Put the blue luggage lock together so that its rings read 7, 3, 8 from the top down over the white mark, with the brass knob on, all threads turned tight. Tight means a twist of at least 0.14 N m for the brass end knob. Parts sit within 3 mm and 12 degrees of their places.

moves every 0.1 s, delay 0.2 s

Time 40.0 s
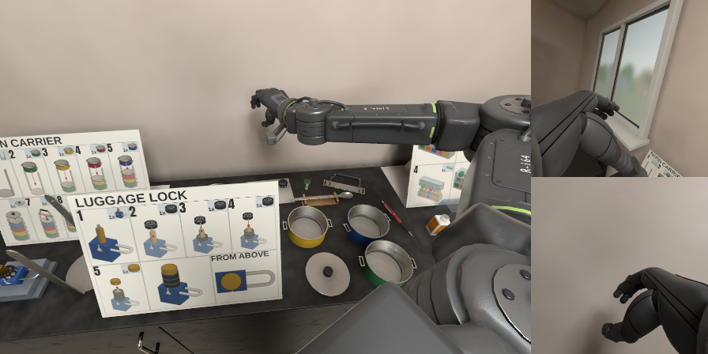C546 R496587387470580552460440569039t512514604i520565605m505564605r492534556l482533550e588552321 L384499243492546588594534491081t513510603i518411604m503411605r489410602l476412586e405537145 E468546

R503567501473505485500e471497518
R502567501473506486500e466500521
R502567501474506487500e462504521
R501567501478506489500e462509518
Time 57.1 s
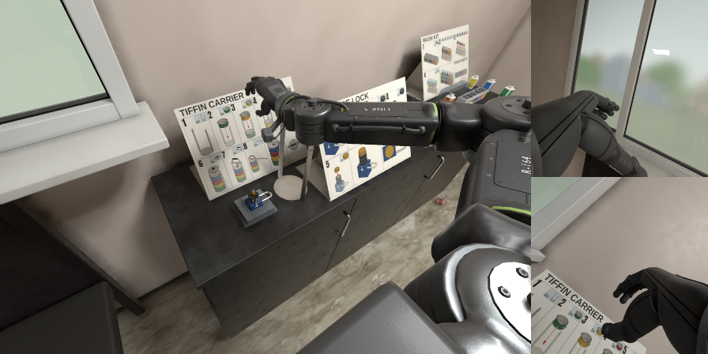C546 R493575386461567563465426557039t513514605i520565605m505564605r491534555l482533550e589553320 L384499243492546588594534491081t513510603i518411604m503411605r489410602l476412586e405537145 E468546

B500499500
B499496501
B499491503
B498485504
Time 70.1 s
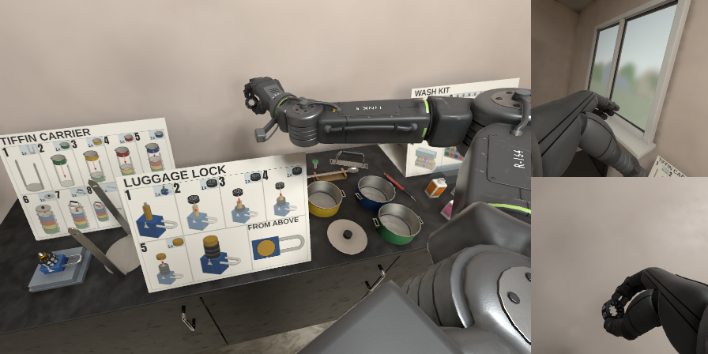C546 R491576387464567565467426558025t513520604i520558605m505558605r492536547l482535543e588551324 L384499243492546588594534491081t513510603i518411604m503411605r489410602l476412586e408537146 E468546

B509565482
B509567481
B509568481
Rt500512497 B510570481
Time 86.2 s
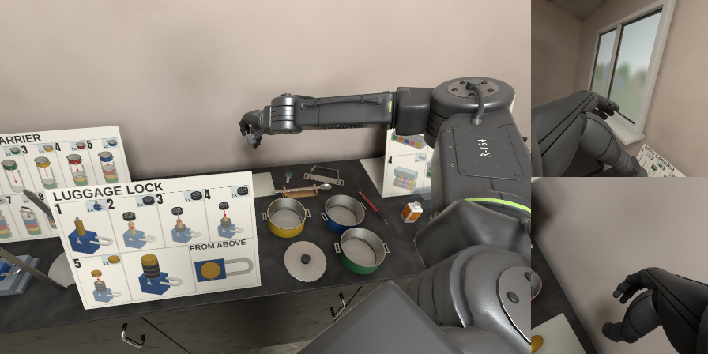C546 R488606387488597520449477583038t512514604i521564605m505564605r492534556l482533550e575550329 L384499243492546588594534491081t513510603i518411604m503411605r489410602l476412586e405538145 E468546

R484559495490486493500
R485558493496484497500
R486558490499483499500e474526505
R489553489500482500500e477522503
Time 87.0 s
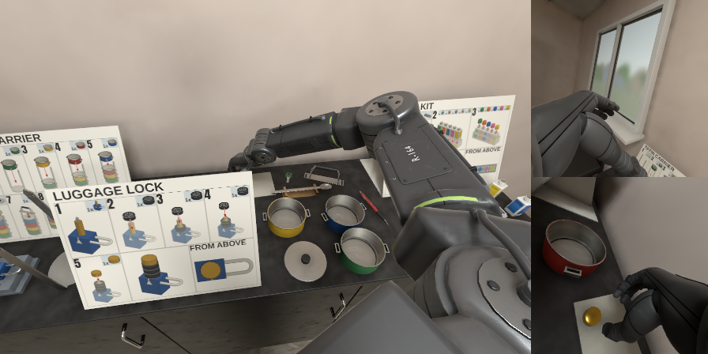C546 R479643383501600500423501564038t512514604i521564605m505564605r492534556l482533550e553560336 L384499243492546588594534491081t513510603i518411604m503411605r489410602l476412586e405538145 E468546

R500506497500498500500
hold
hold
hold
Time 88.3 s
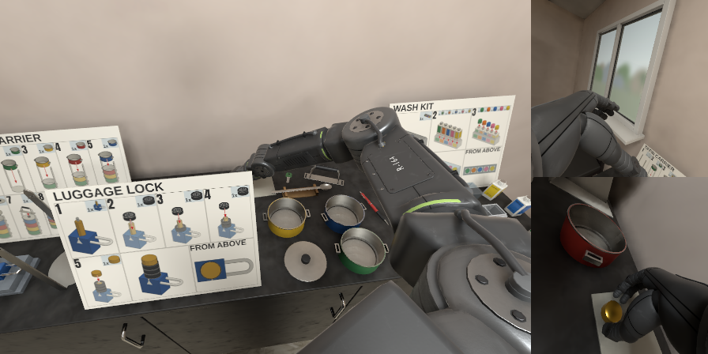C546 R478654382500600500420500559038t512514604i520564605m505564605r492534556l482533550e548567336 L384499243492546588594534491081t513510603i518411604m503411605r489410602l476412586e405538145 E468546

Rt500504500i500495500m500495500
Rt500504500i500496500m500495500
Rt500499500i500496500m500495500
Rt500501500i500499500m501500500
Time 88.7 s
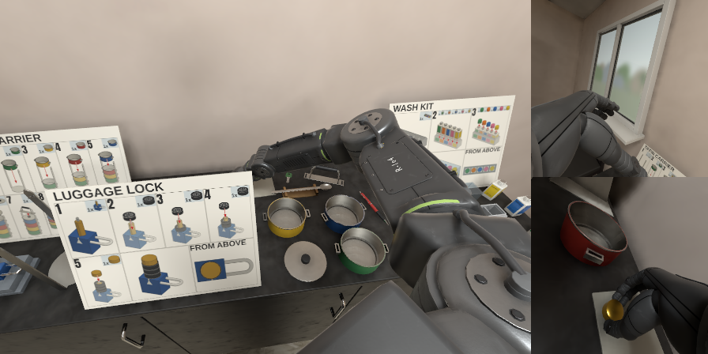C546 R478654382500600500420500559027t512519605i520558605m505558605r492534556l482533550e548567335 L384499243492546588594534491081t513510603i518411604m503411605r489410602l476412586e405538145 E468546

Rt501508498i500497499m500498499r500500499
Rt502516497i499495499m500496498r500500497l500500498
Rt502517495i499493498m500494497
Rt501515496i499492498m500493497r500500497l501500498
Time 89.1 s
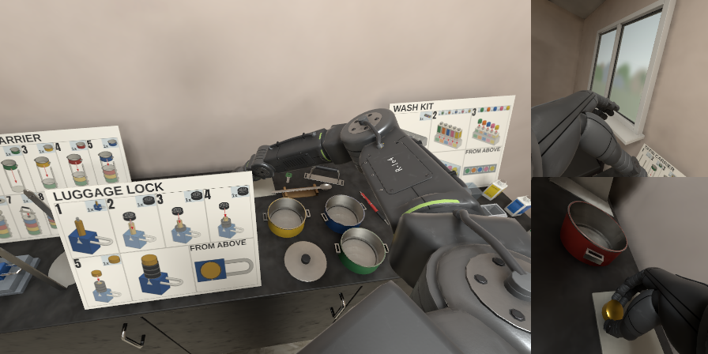C546 R478654382500600500420500559025t512520604i520557605m505557605r492534555l482533550e548567335 L384499243492546588594534491081t513510603i518411604m503411605r489410602l476412586e405538145 E468546

R502494500i499491498m500492498l501500498
R505484502r500500498
R510468505r500500498l500500498
R515451508500501500500e523472501
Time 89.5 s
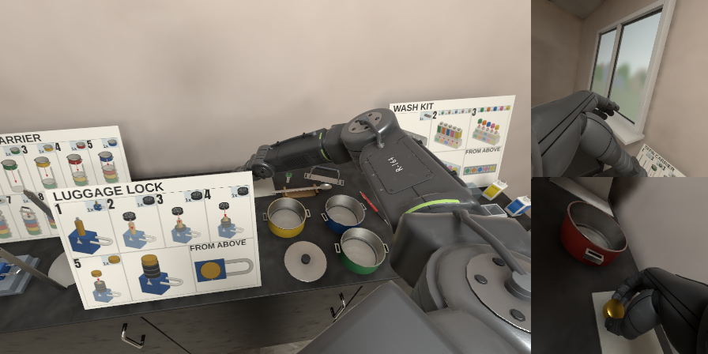C546 R478654382500600500420500559023t512522604i520557605m506557605r492534552l483533547e548567335 L384499243492546588594534491081t513510603i518411604m503411605r489410602l476412586e405538145 E468546

R518438509501503501500t502515496m499492497r500500498l500500498e529464499
R520431508502506502500t502517495i499490497m499491496r500500498
R520428506505509506500l500501498
R519426503510511512500m500492497r499501499
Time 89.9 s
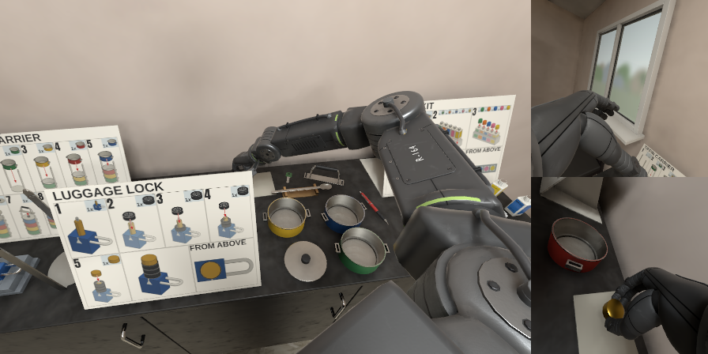C546 R483638385500600501421499561023t512522604i520557605m505556605r492533550l482533545e555559336 L384499243492546588594534491081t513510603i518411604m503411605r489410602l476412586e405538145 E468546

R518426501515512518500
R517426499520512521500
R515426497523512522500
R513425496525512522500r500501499l500501499
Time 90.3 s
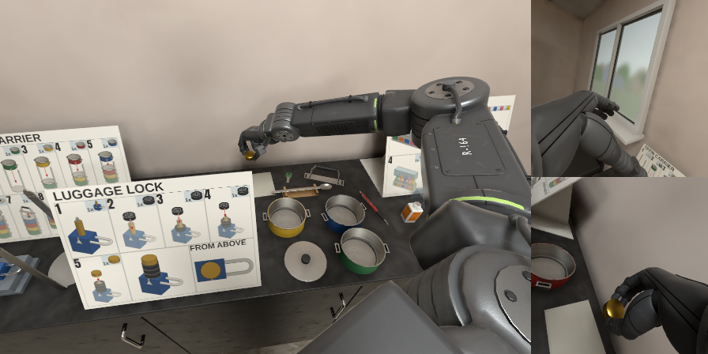C546 R488615387487598513430482569022t512522604i521557605m505555605r491534548l482534543e570551331 L384499243492546588594534491081t513510603i518411604m503411605r489410602l476412586e405538145 E468546

R510427496526512522500
R507431496526512521500
R505441496524510519500
R503455496521508516500
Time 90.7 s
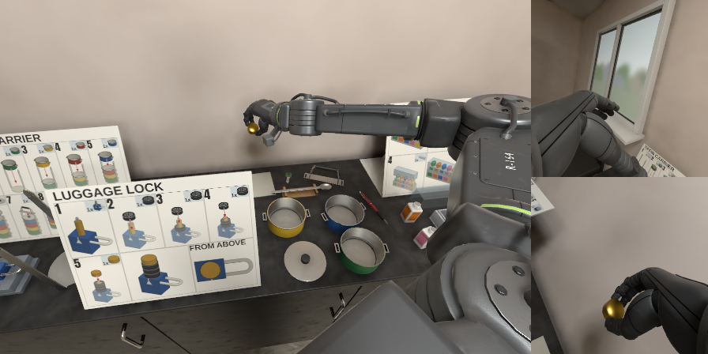C546 R491591387469586542448448568022t512522604i521556605m505555605r492535547l482535543e584554324 L384499243492546588594534491081t513510603i518411604m503411605r489410602l476412586e405538145 E468546

R502470497515505511500
hold
hold
hold
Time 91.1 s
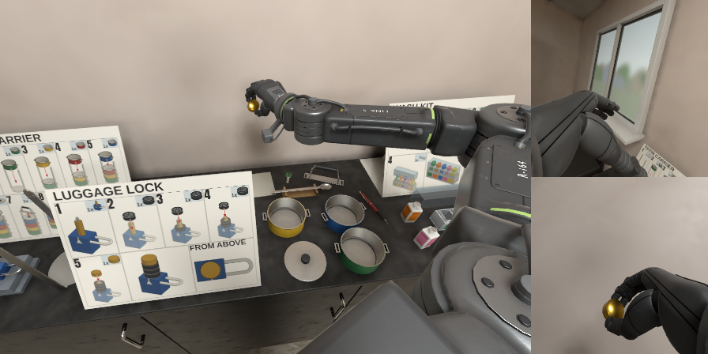C546 R492576387461569562463427558022t512522604i521556605m505555605r492535547l482535542e588556321 L384499243492546588594534491081t513510603i518411604m503411605r489410602l476412586e405538146 E468546

hold
hold
B500501500
R500499499 B501504499
Re498496502 B501508498
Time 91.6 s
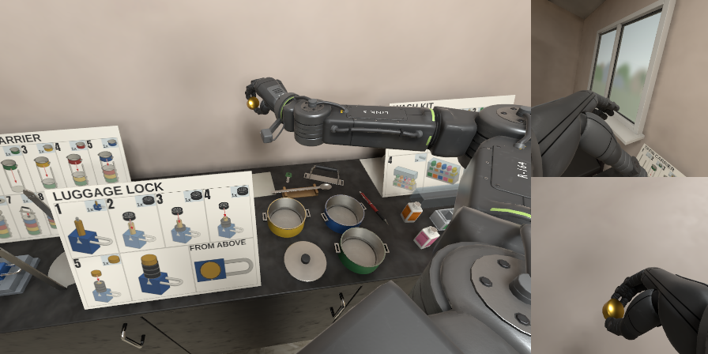C546 R492576386461567563465426557022t512522604i521556605m505555605r492535547l482535542e589556320 L384499243492546588594534491081t513510603i518411604m503411605r489410602l476412586e405538145 E468546

B502513497
B503518496
B504522495
B504526494
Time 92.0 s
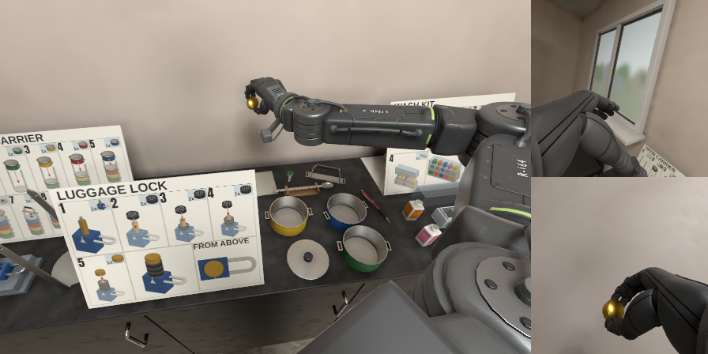C547 R492576387460567563465426557022t512522604i521556605m505555605r492535547l482535542e588555321 L384498243492546588594534491081t513510603i518411604m503411605r489410602l476412586e405537145 E468546

B504530493
B505534492
B506538491
B507541490
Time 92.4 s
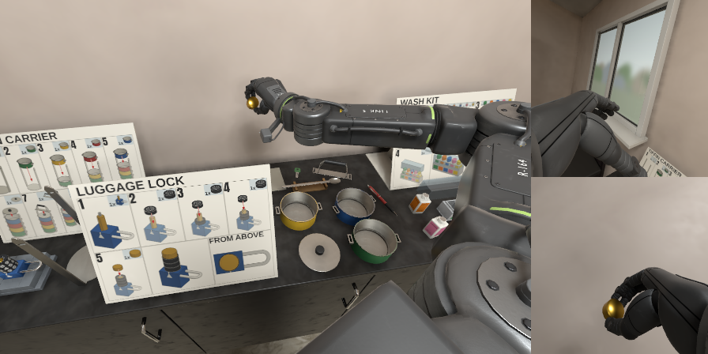C546 R492576386461567563465426557022t512522604i521556605m505555605r492535547l482535542e589555321 L384499243492546588594534491081t513510603i518411604m503411605r489410602l476412586e406537146 E468546

B507545490
B507549489
B508552488
B509555487
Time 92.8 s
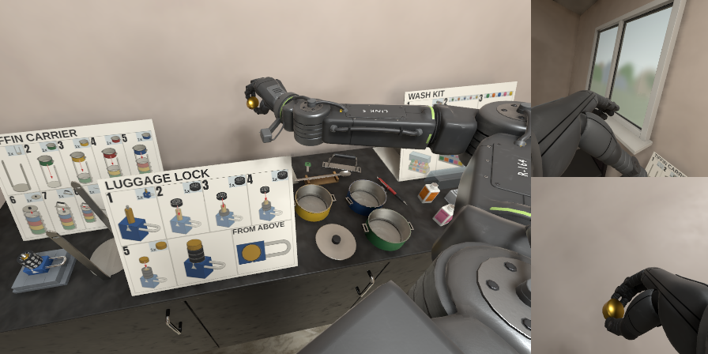C547 R492576386461567563465426557022t512522604i521556605m505555605r492535547l482535542e590555322 L384499243492546588594534491081t513510603i518411604m503411605r489410602l476412586e407537146 E468546

B509558487
R500499499 B510560486
Rt503517496i498490497m500493498r500501500 B510562485
B511565485
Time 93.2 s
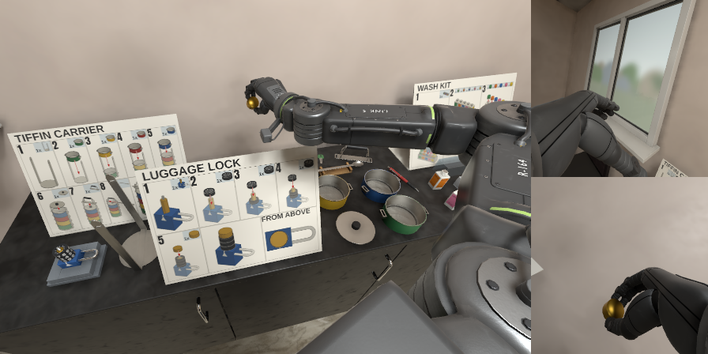C546 R492576387461567563465426557022t512522604i521556605m505555605r492535547l482535542e590555322 L384499243492546588594534491081t513510603i518411604m503411605r489410602l476412586e408538146 E468546

B511567484
B511568484
B511570484
B512571484
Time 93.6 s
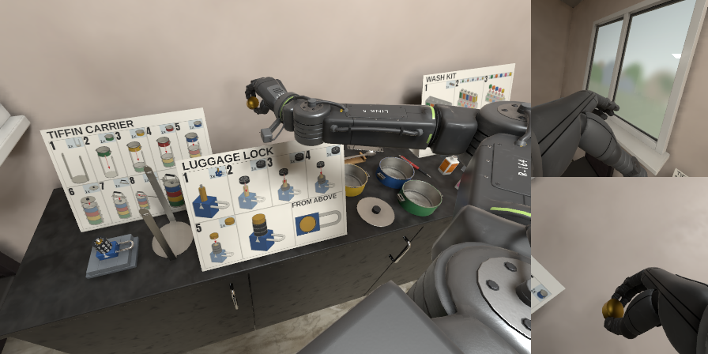C546 R492575387461567563465426557022t513521605i520556605m505555605r492536547l482535542e591555323 L384499243492546588594534491081t513510603i518411604m503411605r489410602l476412586e408538146 E468546

B512572483
B512572483
B512573483
B512573483
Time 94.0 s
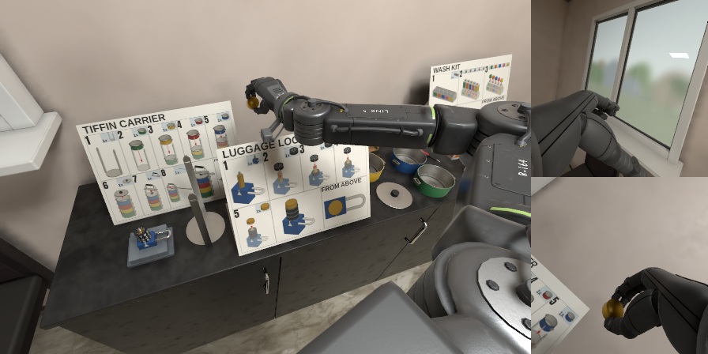C546 R492575387461567563465426557022t513521605i520556605m505555605r492536547l482535542e591555323 L384499243492546588594534491081t513510603i518411604m503411605r489410602l476412586e409538147 E468546

B512572483
B512571483
B511571483
B511570484
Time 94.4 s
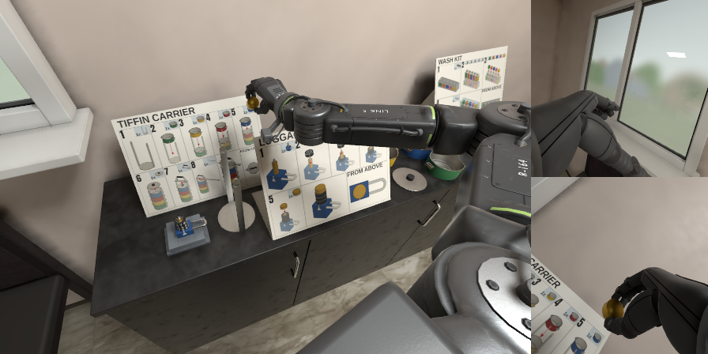C546 R492575387461567563464426557022t513521605i520556605m505555605r492536547l482535542e591555323 L384499243492546588594534491081t513510603i518411604m503411605r489410602l476412586e409538147 E468546

B511569484
B511567484
B511565485
B510563486
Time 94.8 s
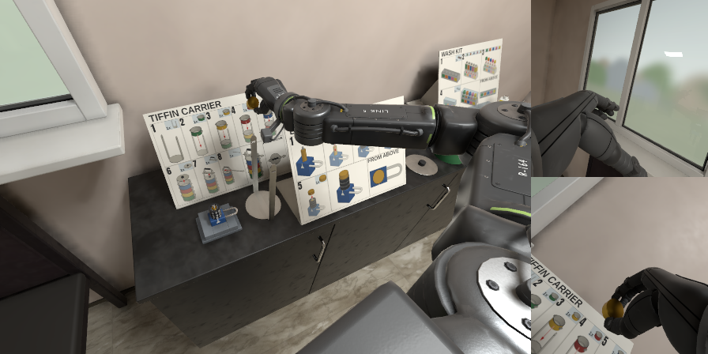C546 R492575387461567563464426557022t513521605i520556605m505555605r492536547l482535542e591555323 L384499243492546588594534491081t513510603i518411604m503411605r489410602l476412586e408538147 E468546

B510561486
B509559486
B509556487
B508552488
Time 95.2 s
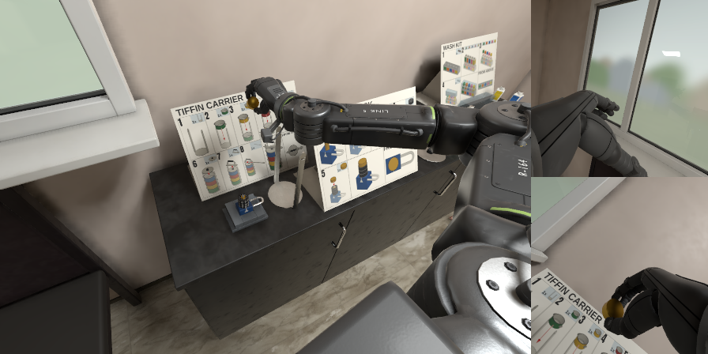C546 R492575387461567563464426557022t513521605i520556605m505555605r492536547l482535542e591555322 L384499243492546588594534491081t513510603i518411604m503411605r489410602l476412586e408538146 E468546

B508549488
B507546489
Rt501517495 B507543490
B506539491
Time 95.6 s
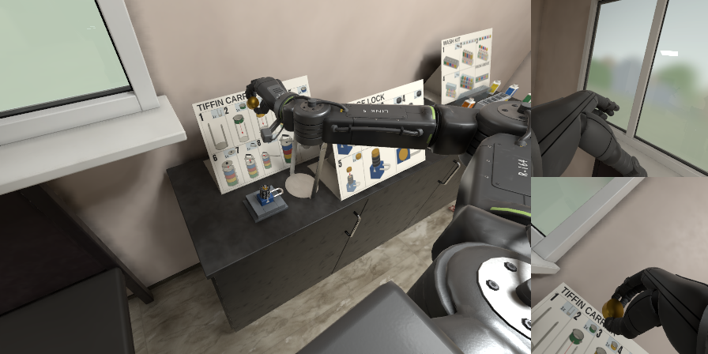C546 R492575387461567563464426557022t513521605i520556605m505555605r492536547l482535542e591555322 L384499243492546588594534491081t513510603i518411604m503411605r489410602l476412586e408538146 E468546

B506535492
B505531493
B504526494
B503522495
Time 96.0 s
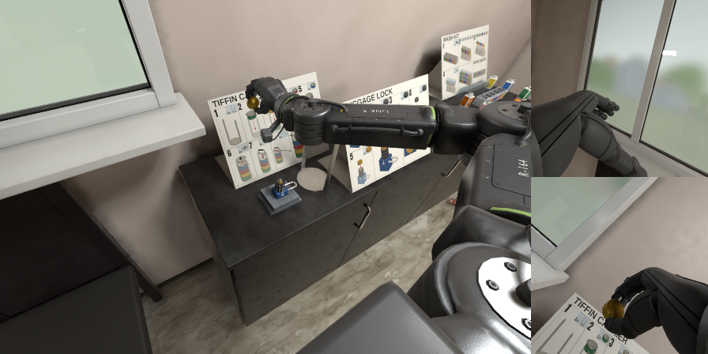C546 R492575387461567563464426557022t512522604i520556605m505555605r492536547l482535542e590555322 L384499243492546588594534491081t513510603i518411604m503411605r489410602l476412586e407538146 E468546

B503518496
B502514497
B501510497
hold
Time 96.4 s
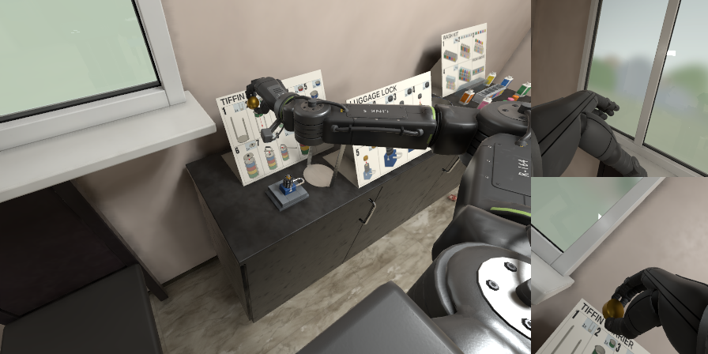C546 R492575387461567563464426557022t512522604i520556605m505555605r492536547l482535542e589555321 L384499243492546588594534491081t513510603i518411604m503411605r489410602l476412586e406538146 E468546

hold
hold
hold
hold
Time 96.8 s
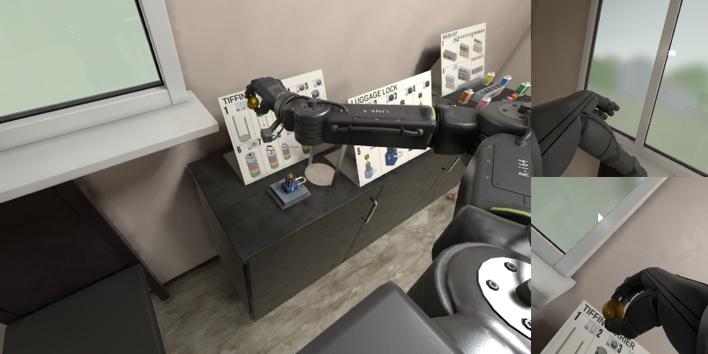C546 R492575387461567563464426557022t512522604i520556605m505555605r492536547l482535542e589555321 L384499243492546588594534491081t513510603i518411604m503411605r489410602l476412586e405538146 E468546

hold
hold
hold
hold
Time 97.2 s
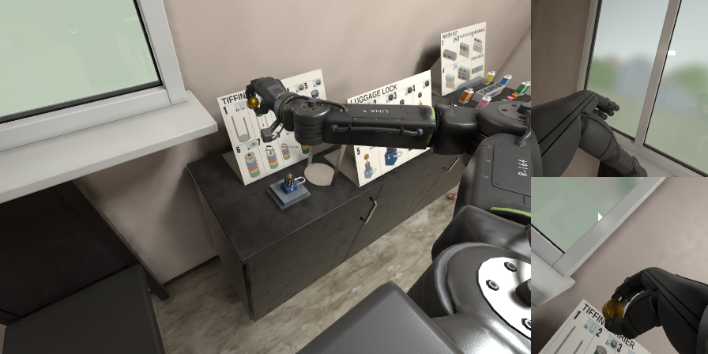C546 R492576387461567563464426557022t512522604i520556605m505555605r492536547l482535542e588555320 L384499243492546588594534491081t513510603i518411604m503411605r489410602l476412586e405538145 E468546

hold
R501503499e500504500 L501504499e500504500
R500510499e500511500 L500511499e500511500
R500519499e500520500 L500519499e500520500
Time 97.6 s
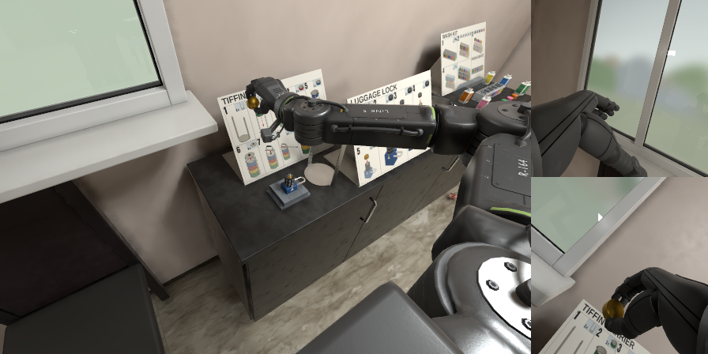C546 R492575387461567563465426557022t512522604i520556605m505555605r492536547l482535542e588555320 L384499243492546588594534491081t513510603i518411604m503411605r489410602l476412586e404538145 E468546

R500527499e500527500 L501527498e501527499
R501532499e500530500 L501532498e501531498
R501530499e500527500 L501530498e501529498
R501526499e500524500 L501526498e501525499
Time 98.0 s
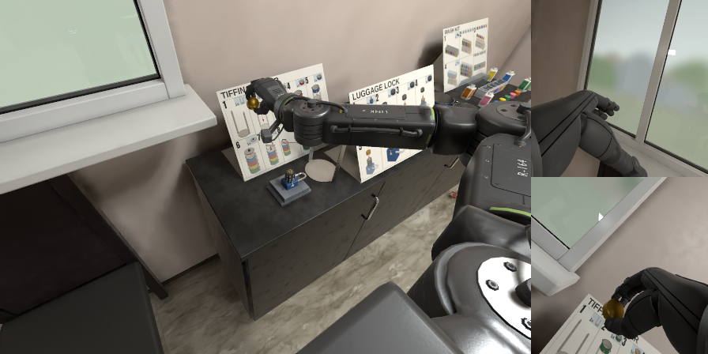C546 R492576387461567563464426557022t512522604i520556605m505555605r492536547l482535542e588554321 L384499243492546588594534491081t513510603i518411604m503411605r489410602l476412586e405536145 E468546

R501523499e500523500 L501524499e501523500
R501524499e500525500 L501525499e500525500
R501525499e500526500 L501526499e500526500
R501525499e500526500 L501525499e499526501
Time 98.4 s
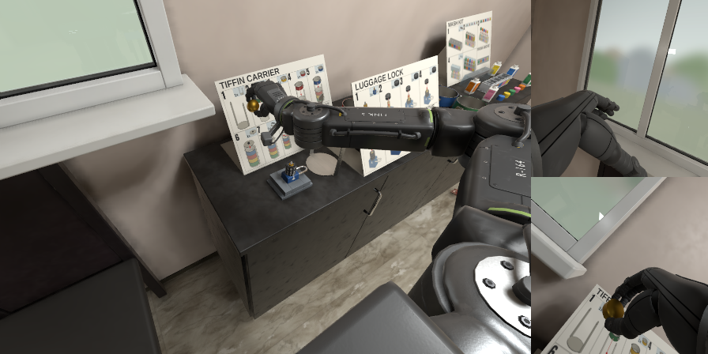C546 R492577387461567563465426557022t512522604i520556605m505555605r492536547l482535542e588555321 L384501243492546588594534491081t513510603i518411604m503411605r489410602l476412586e405538145 E468546

R500525499e500527500 L501525498e499526501
R500522498e500525500 L501522498e499524501
R500516499e500521500 L501516498e498519503
R501507499
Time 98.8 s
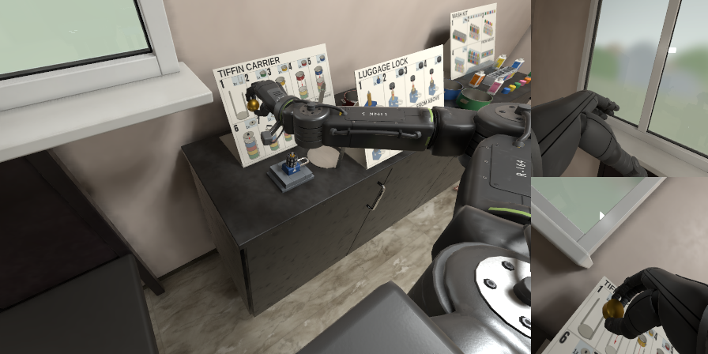C546 R492577387461567563464426557022t512522604i520556605m505555605r492536547l482535542e588554321 L384501243492546588594534491081t513510603i518411604m503411605r489410602l476412586e405538145 E468546

R501502499
Rt503517495
hold
hold
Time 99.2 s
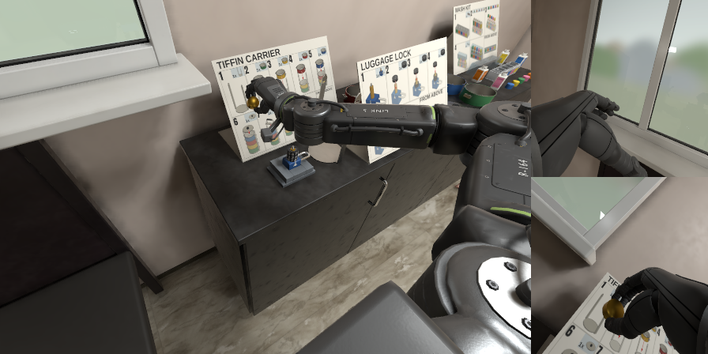C546 R492575387461567563465426557022t512522604i520556605m505555605r492536547l482535542e588555320 L384499243492546588594534491081t513510603i518411604m503411605r489410602l476412586e405538145 E468546

R508499498496500497500
R518500497491500494500
R531501495483500490500
R541505493478500486500
